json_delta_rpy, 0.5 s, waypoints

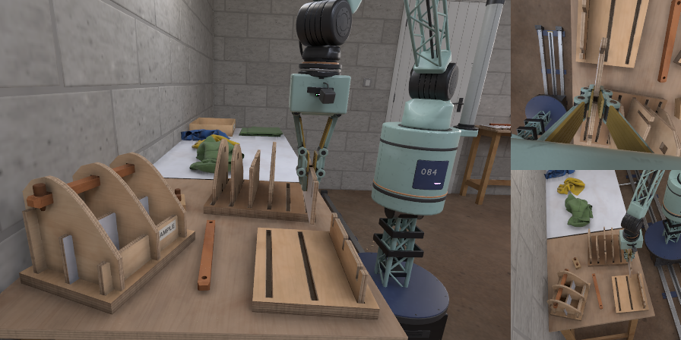R 559 -572 118, -3 1 -100, -10 -99 -1, 8. Camera 1235 -729 338, -96 4 -28, 3 100 4

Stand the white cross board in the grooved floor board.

{"arm": {"position": {"x": 168.9, "y": -31.3, "z": -2.4}, "rotation": {"roll": -0.2, "pitch": 0.2, "yaw": 1.8}, "grip": 0.00}}
